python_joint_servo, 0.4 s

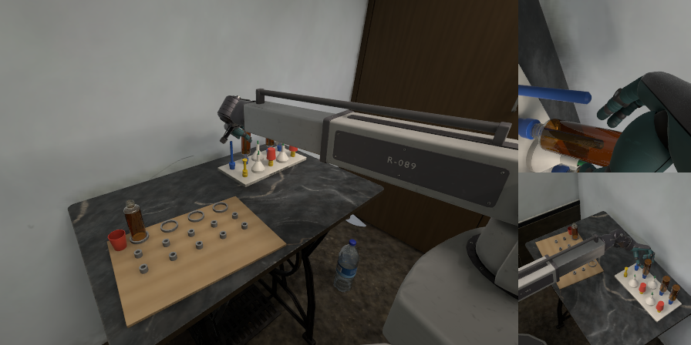R joints -17 87 238 -48 -53 6, 876 106 133, 17 -68 -71, 97 23 1, 51, tips 15 14 122, 23 80 123, 7 80 122, -8 31 76, -18 32 66. Torso joints 561. Base. Camera -5 488 499, 78 -40 -48, -45 -89 1
arm.servo_j([-0.290, 1.521, 0.238, -0.835, -0.925, 0.097])
arm.gripper.move(0.051)
arm.move_thumb(0.015, 0.014, 0.122)
arm.move_index(0.023, 0.080, 0.123)
arm.move_middle(0.007, 0.080, 0.122)
arm.move_ring(-0.008, 0.031, 0.076)
arm.move_little(-0.018, 0.032, 0.066)
torso.move(0.561)
base.move(0.000, 0.000, 0.000)

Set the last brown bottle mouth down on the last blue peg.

arm.servo_j([-0.291, 1.525, 0.238, -0.833, -0.928, 0.094])
arm.move_middle(0.007, 0.080, 0.123)
arm.move_ring(-0.008, 0.031, 0.078)
arm.move_little(-0.018, 0.033, 0.071)
